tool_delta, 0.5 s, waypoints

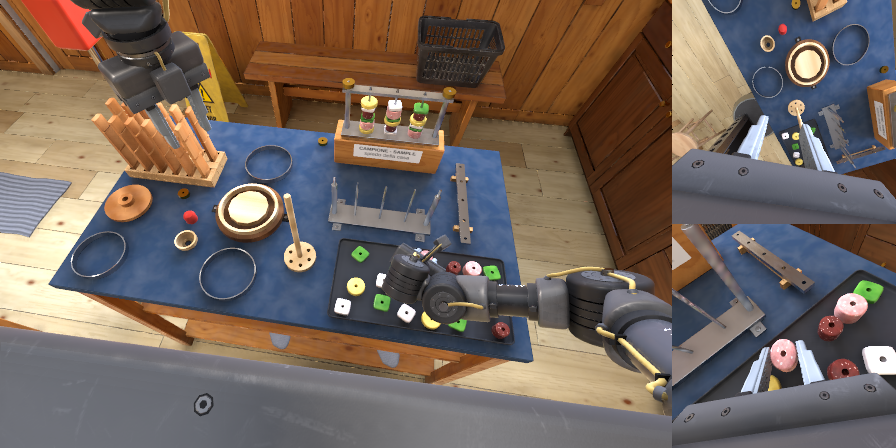R 223 718 348, 43 71 55, 78 0 -62, 34. L -227 335 378, 0 100 0, 71 0 70, 44. Base. Head 7 58. Camera 756, 0 85 53, 100 0 0

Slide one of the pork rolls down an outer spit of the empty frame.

R594454446527500473499 L500500500 B500500500 E500500
